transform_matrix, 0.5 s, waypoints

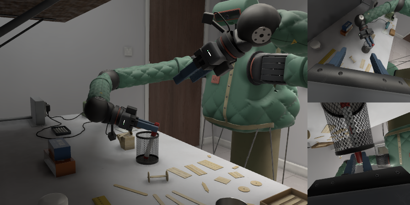R 649 162 121, -82 48 -31, -50 -86 0, 19. L 690 382 310, 28 -77 -57, -94 -34 0, 71. Camera 1122 908 353, -53 -84 -16, -85 53 1
right matrix: 0.263 -0.502 -0.824 0.649 -0.154 -0.865 0.478 0.162 -0.952 0.001 -0.305 0.121; gripper: 0.019
left matrix: 0.196 -0.940 0.279 0.690 -0.540 -0.341 -0.769 0.382 0.818 0.000 -0.575 0.310; gripper: 0.071

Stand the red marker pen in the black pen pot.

right matrix: 0.263 -0.503 -0.823 0.649 -0.154 -0.864 0.478 0.161 -0.952 0.001 -0.305 0.121; gripper: 0.050
left matrix: 0.196 -0.940 0.278 0.690 -0.540 -0.340 -0.770 0.382 0.818 0.001 -0.575 0.309
